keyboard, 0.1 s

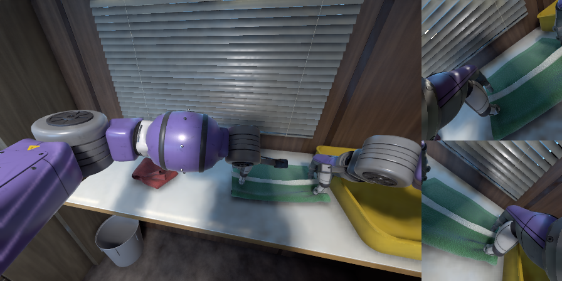R 309 346 340, 2 99 11, 19 -11 98, 20, tips 15 22 125, 15 71 126, 7 44 74, -10 40 66. L 100 344 379, 2 99 11, -19 11 -98, 21, tips 15 -22 124, 15 -72 125, 6 -43 74, -10 -40 66. Base. Head 12 30. Camera 1230, 0 50 87, 100 0 0

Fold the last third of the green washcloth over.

R> d2 r7 w12 k1 j1 L> d2 r7 w12 k2
